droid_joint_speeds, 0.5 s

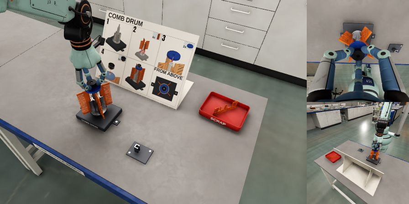R joints -19 28 90 -3 55 130, 501 176 175, 0 0 -100, -33 -94 0, 22, tips 0 -18 145, 18 7 146, -16 13 146. Torso joints 284. Base. Camera 163 -342 704, 55 41 -73, 60 -80 1

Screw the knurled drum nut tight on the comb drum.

[0.00, 0.00, -0.01, 0.00, 0.01, 0.19, 0.78, 0.001, -0.008, 0.008, 0.005, 0.003, 0.008, -0.005, 0.002, 0.008, 0.000, 0.000, 0.000, 0.000]
